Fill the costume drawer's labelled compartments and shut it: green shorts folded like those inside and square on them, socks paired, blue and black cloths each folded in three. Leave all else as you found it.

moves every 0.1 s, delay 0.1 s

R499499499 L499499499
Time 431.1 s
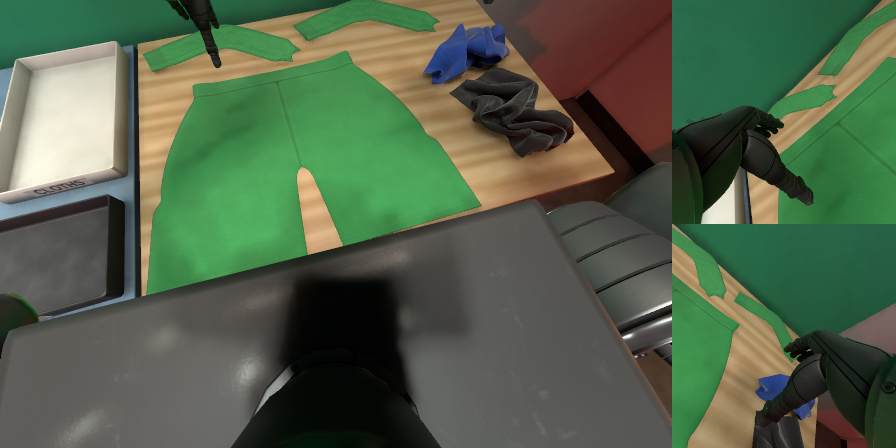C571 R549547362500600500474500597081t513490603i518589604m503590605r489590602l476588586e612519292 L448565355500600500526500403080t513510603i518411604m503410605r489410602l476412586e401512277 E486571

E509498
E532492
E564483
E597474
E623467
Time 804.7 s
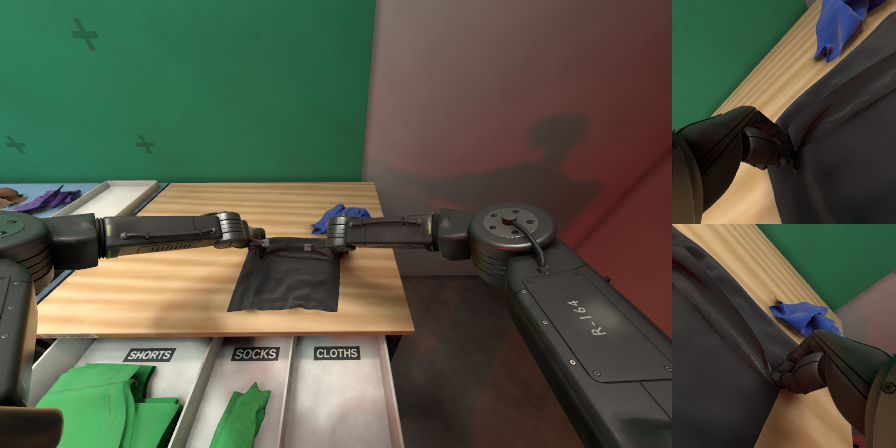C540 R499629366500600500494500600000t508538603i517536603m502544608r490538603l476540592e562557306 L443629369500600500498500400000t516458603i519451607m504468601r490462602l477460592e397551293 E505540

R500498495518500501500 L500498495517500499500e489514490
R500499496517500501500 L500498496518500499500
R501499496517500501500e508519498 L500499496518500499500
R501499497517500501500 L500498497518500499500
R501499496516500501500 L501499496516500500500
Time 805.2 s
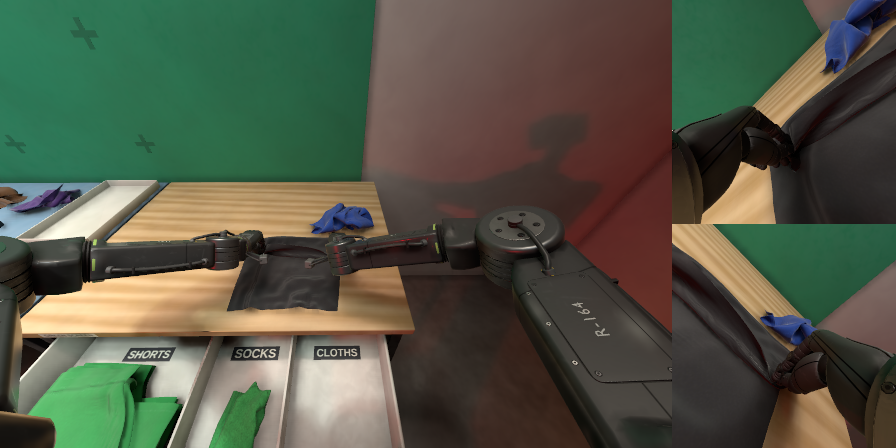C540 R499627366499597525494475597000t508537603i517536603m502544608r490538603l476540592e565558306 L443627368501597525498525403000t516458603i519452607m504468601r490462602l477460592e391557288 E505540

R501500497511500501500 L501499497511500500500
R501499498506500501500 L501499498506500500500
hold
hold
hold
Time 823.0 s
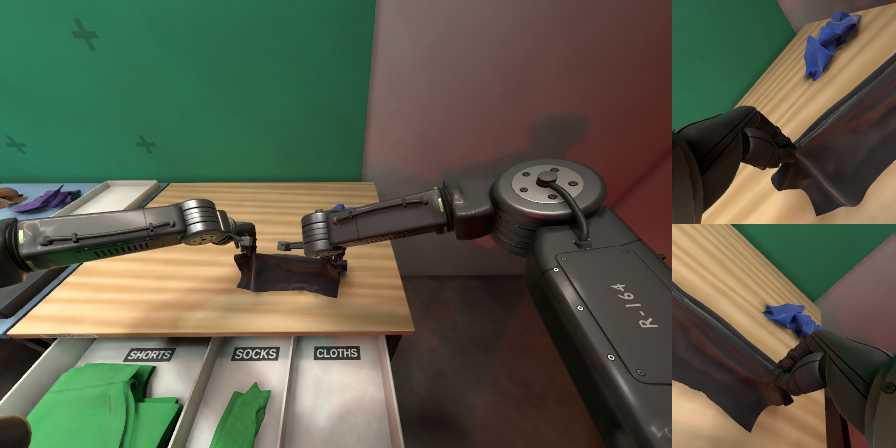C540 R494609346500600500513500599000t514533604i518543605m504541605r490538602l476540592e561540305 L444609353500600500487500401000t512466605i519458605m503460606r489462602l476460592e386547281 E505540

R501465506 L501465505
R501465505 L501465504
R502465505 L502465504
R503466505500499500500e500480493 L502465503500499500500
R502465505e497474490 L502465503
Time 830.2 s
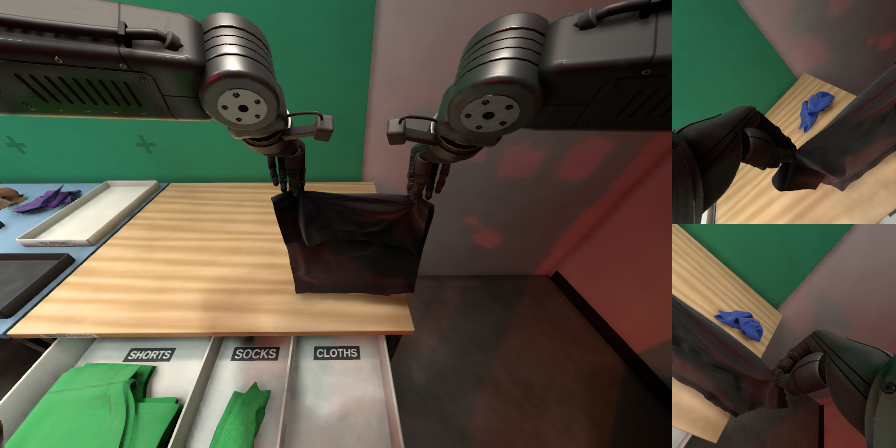C540 R534552332500600500508500600000t514533604i518543605m504541605r490538602l476540592e596503266 L483552336500600500492500400000t513466605i519458606m503460606r489462602l476460592e412503280 E505540

hold
B500499501
B499496506
B497492513
R501499498 B496488519
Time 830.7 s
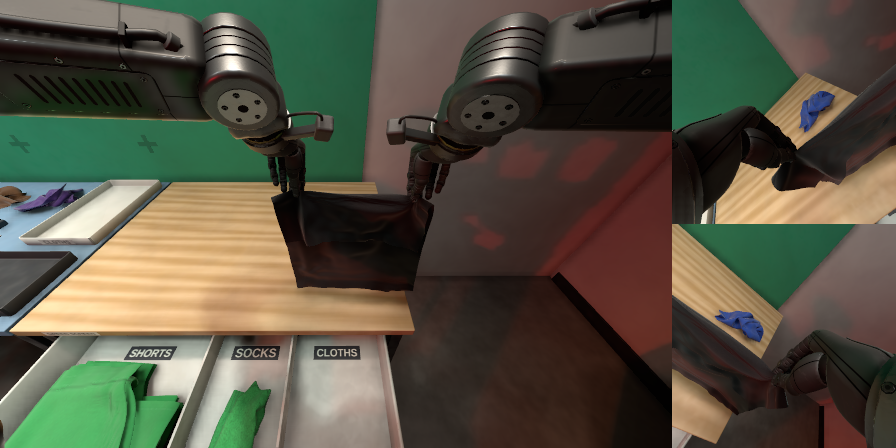C540 R534552332500600500507500600000t514533604i518543605m504541605r490538602l476540592e596503266 L483552336500600500492500400000t513466605i519458606m503460606r489462602l476460592e412503280 E505540

B495484525
B494481532
B493477538
B492473544
B491469550
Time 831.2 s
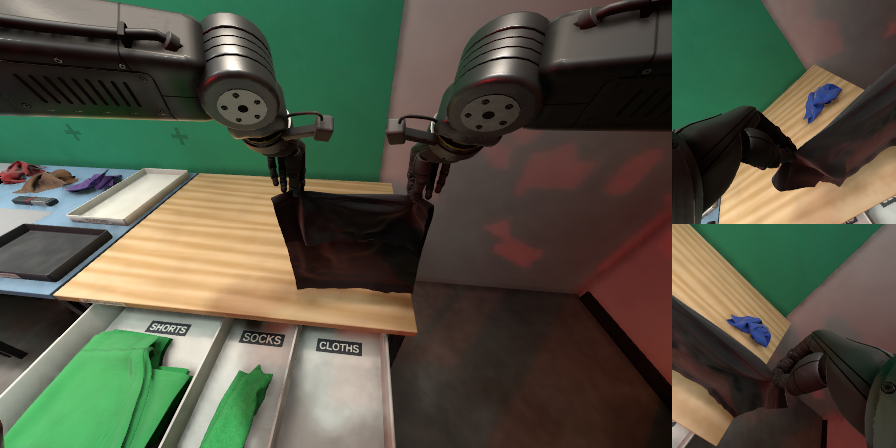C540 R534552332500600500508500600000t514534604i518543605m504541605r490538602l476540592e596502266 L483552336500600500492500400000t513466605i519458606m503460606r489462602l476460592e412503282 E505540

B490466555
B490463559
B489460563
B489457568
B488455572
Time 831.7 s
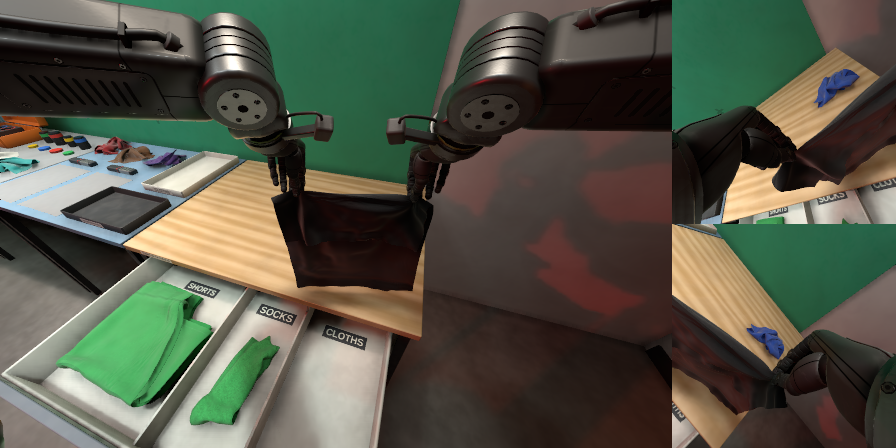C540 R534552332500600500508500600000t514534604i518542605m504541605r490538602l476540592e596503267 L483552336501600500492500400000t513466605i519458606m503460605r489462602l476460592e412503281 E505540

B488453575
B487451578
B487450581
B487449582
B487448583
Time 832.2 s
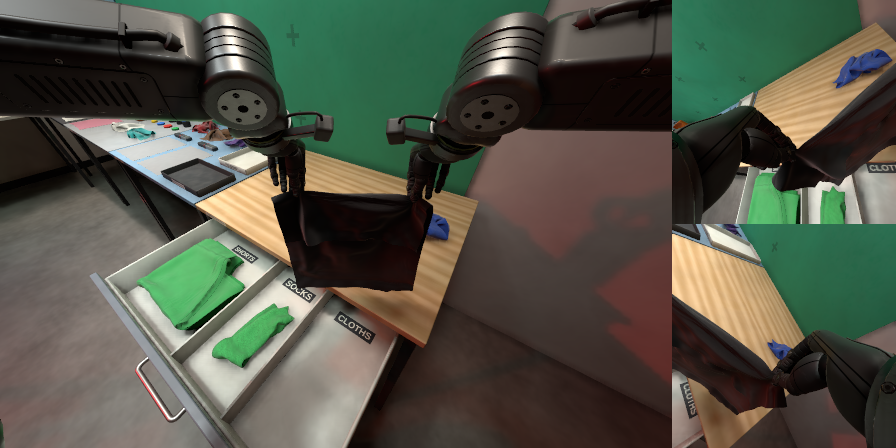C540 R534552332500600500508500600000t513534604i518542605m504541605r490538602l476540592e595503265 L483552336500600500492500400000t513465605i519457606m503460605r489462602l476460592e411503285 E505540

B487447584
B486447585
B486448584
B487448583
B487448582
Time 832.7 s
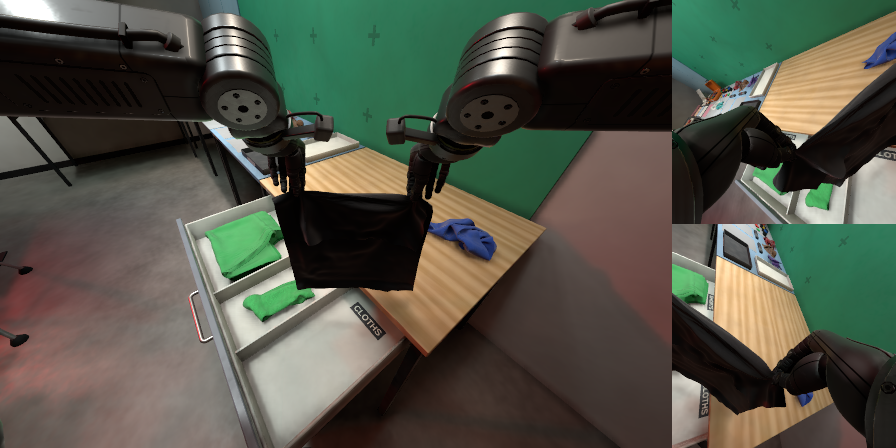C540 R534552332500600500508500600000t513534604i518542605m504541605r490538602l476540592e595503265 L483552336500600500492500400000t513465605i519457606m503461605r489462602l476460592e411503285 E505540

B487450580
B488452578
Rm501488494 B488453575
B488455572
Ri497478488 Lt505461474 B488457568
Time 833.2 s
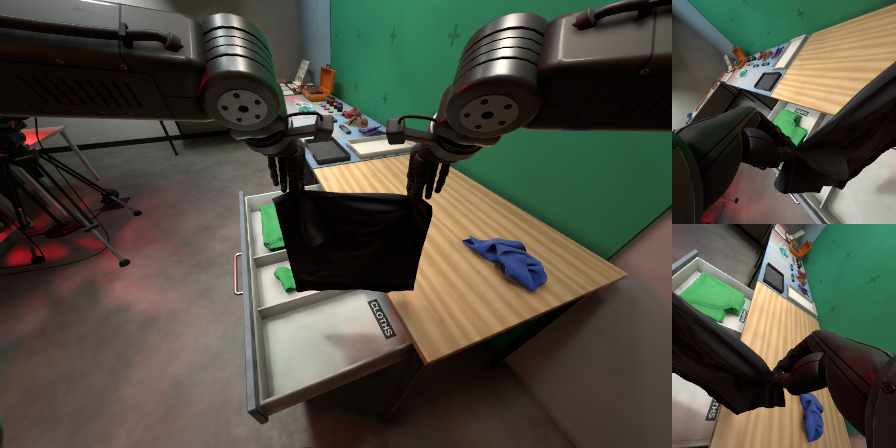C540 R534552332500600500508500600000t513535604i518542605m503540605r490538602l476540592e595503265 L483552336500600500492500400000t514464605i519456606m503461605r489462602l476460592e411503284 E505540

Rt505537476 B489460564
B490463559
Ri497477488 B491466555
B491470550
B492473544
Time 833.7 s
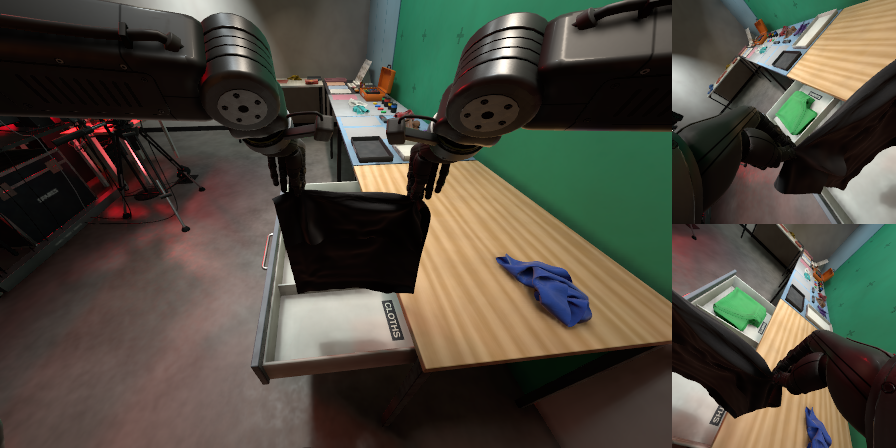C540 R534552332500600500508500600000t513535604i518542605m502539605r490538602l476540592e595503266 L483552336500600500492500400000t514464605i519456606m503461605r489462602l476460592e411503283 E505540

Rt506538475i497477487m502489493 B493477537
B494480531
B495484525
B496488520
B498493513
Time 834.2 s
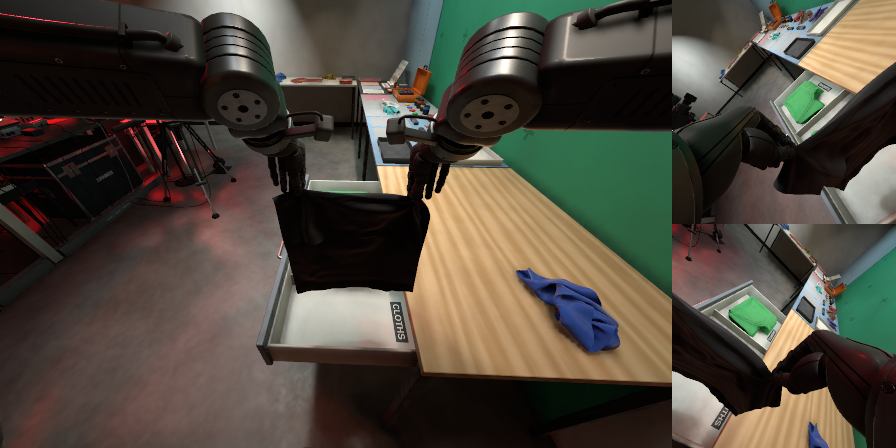C540 R534552332500600500508500600000t513535604i518542605m503540605r490538602l476540592e595503266 L483552336500600500492500400000t515463605i519455606m503461605r489462602l476460592e411503282 E505540

B499497506
hold
hold
hold
hold
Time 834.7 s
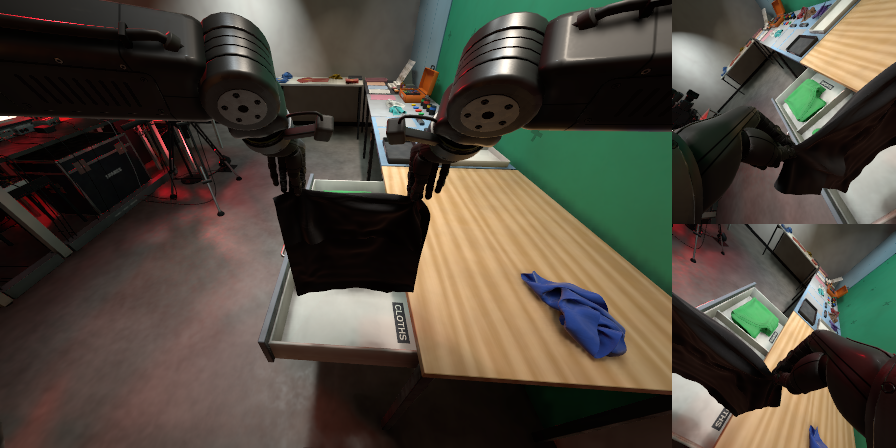C540 R534552332500600500508500600000t513535604i518542605m503540605r490538602l476540592e596502267 L483552336500600500492500400000t515463604i519455606m503461605r489462602l476460592e412503280 E505540

hold
hold
E497509
E489528
E481546
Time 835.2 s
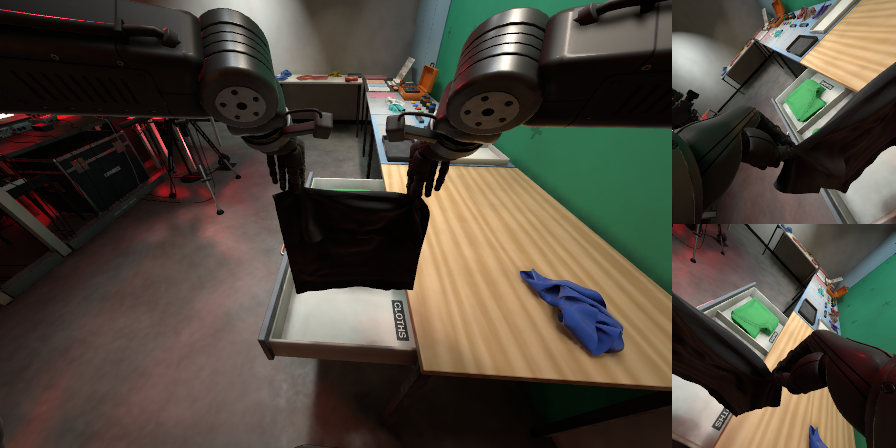C541 R533551332500600500507500600000t513535604i518542605m503540605r490538602l476540592e596502267 L482551336500600500493500400000t515463604i519455606m503462605r489462602l476460592e411503280 E505541

E480549
hold
hold
hold
hold
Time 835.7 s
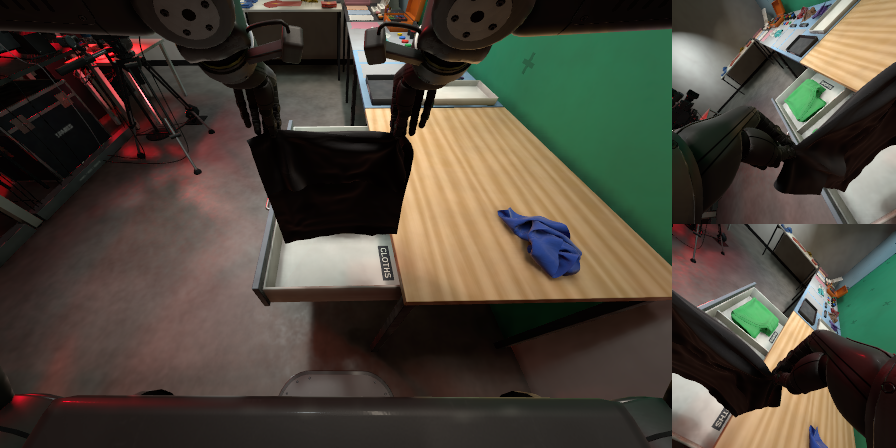C552 R525548337500600500499500600000t513535604i518542605m503540605r490538602l476540592e592499277 L474548336500600500501500400000t515463604i519455606m503462605r489462602l476460592e408499275 E500552

hold
hold
hold
hold
hold
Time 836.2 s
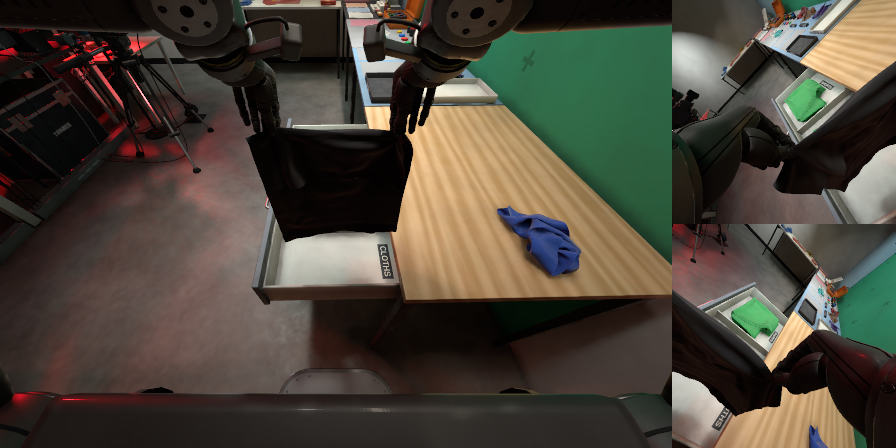C552 R525548337500600500499500600000t513535604i518542605m503540605r490538602l476540592e592498277 L474548336500600500501500400000t515463604i519455606m503462605r489462602l476460592e408499275 E500552

hold
hold
hold
hold
hold
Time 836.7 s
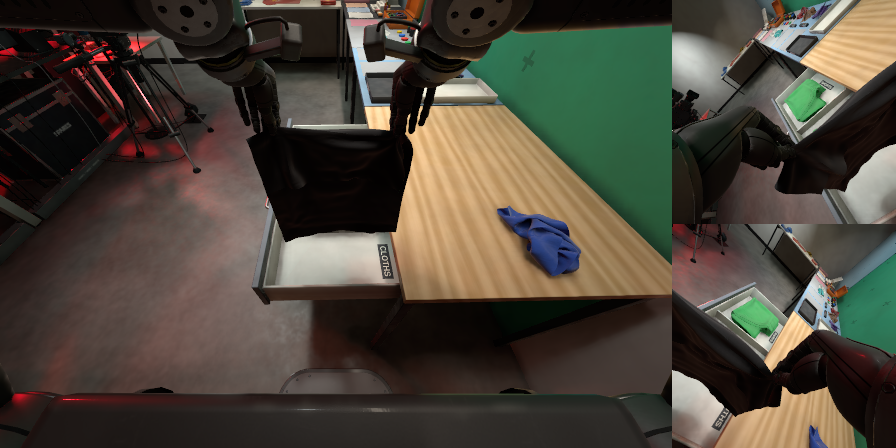C552 R525548337500600500499500600000t513535604i518542605m503540605r490538602l476540592e592498277 L474548336500600500501500400000t515462604i519455607m503462605r489462602l476460592e408499275 E500552

hold
hold
hold
hold
hold
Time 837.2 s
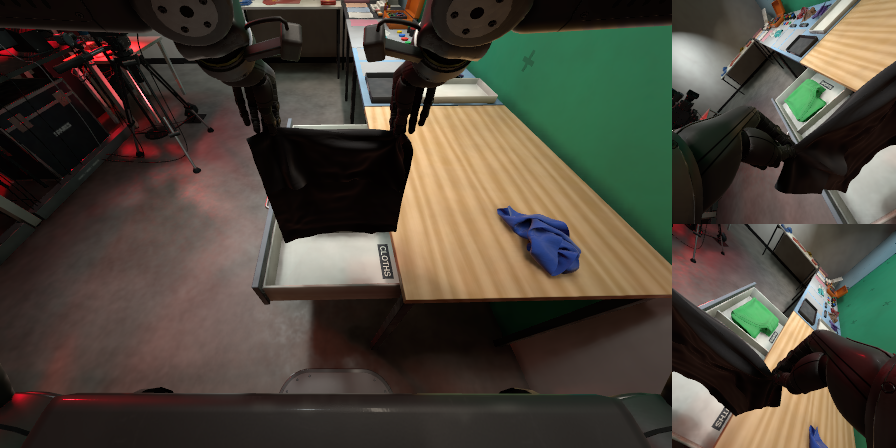C552 R525548337500600500499500600000t513535604i518542605m503540605r490538602l476540592e592498277 L474548336500600500501500400000t515462604i519454607m503462605r489462602l476460592e408499275 E500552

hold
hold
R499509496 L499508496
R497519494500499500500 L497516492500499500500
R496526492 L496522490
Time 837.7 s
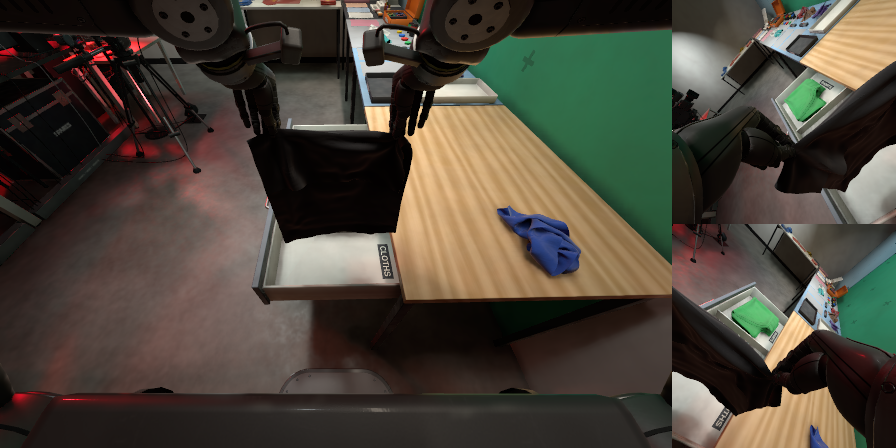C552 R525549337500600500499500600000t513535604i518542605m503540605r490538602l476540592e592499277 L474548336500600500501500400000t515462604i519454607m503462605r489462602l476460592e407499275 E500552

R496526492500499500500 L496523490500499500500
R496527492500499500500 L496524490500499500500
R496527492500498500500e497504507 L496524490
R496527492 L496523490500499500500
R496526492 L496523491e498503502
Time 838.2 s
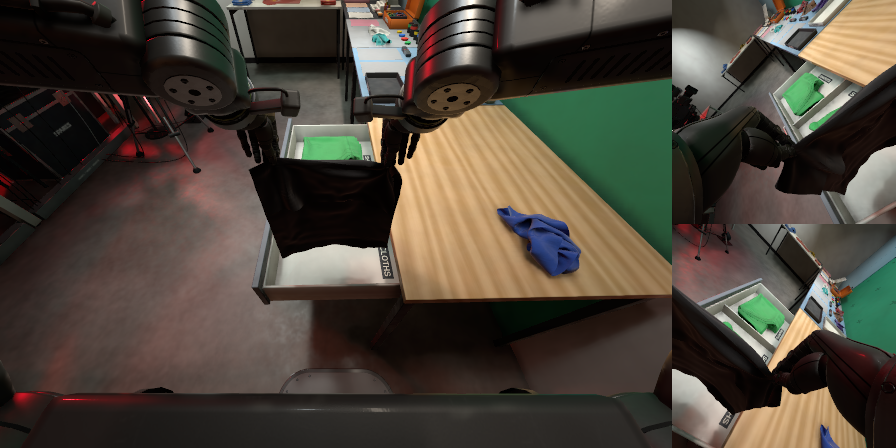C552 R523561334500600500497500600000t513535604i518542605m503540605r490538602l476540592e592501280 L472559332500600500502500400000t515462604i520454607m503462605r489462602l476460592e405502276 E500552

R498525493 L497523492500499500500
R499524493 L499523493
R500524494 L500522494
R500524495 L500522494
R500524495 L500522495
